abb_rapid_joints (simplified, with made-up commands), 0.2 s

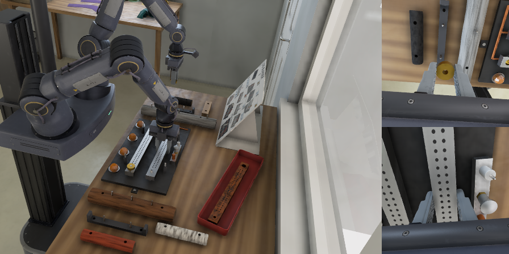R joints -18 63 9 98 -47 38 -25, 429 5 22, 0 -1 -100, 100 0 0, 33. L joints -2 19 -25 114 -16 42 -10, 379 343 161, 0 0 -100, 0 -100 0, 27. Torso joints 576. Base. Camera 686 -1027 910, -12 80 -58, 97 21 9
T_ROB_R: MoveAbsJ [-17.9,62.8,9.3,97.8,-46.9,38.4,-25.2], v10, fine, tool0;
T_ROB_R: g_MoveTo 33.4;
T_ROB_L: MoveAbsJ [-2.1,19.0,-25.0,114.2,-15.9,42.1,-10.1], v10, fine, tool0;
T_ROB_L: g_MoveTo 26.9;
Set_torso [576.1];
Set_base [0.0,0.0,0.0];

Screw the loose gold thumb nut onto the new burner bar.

T_ROB_R: MoveAbsJ [-17.8,63.1,9.1,97.7,-47.1,38.0,-25.1], v10, fine, tool0;
T_ROB_R: g_MoveTo 23.7;
T_ROB_L: MoveAbsJ [-2.1,19.1,-25.0,114.1,-15.9,42.2,-10.1], v10, fine, tool0;
T_ROB_L: g_MoveTo 0.0;
Set_base [-0.1,0.0,0.0];
